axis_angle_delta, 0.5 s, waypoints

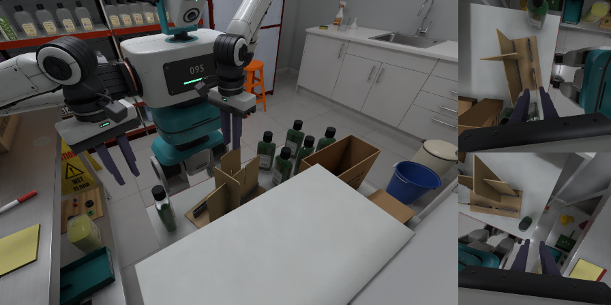R 310 -300 234, 0 0 -100, 20 -98 0, 26. L 331 -6 205, 0 0 -100, -98 -20 0, 26. Base. Camera 729 -293 586, -62 43 -65, 59 81 -2

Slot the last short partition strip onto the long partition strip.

right position: 0.0 0.0 0.0; rotation: 0.38 -0.49 -0.79 0.4
left position: -0.2 0.0 -4.3
base: -0.1 0.0 0.0
